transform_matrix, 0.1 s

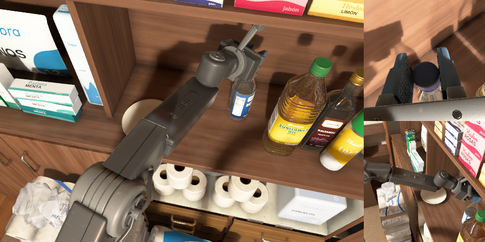R 719 -263 243, 78 -50 -38, -54 -84 0, 31. Camera 161 -189 705, 57 11 -82, 20 -98 1
matrix: 0.319 -0.538 0.780 0.719 -0.200 -0.843 -0.500 -0.263 0.926 0.004 -0.377 0.243; gripper: 0.031

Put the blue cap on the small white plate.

matrix: 0.362 -0.400 0.842 0.720 -0.152 -0.917 -0.370 -0.263 0.920 0.006 -0.393 0.232; gripper: 0.000
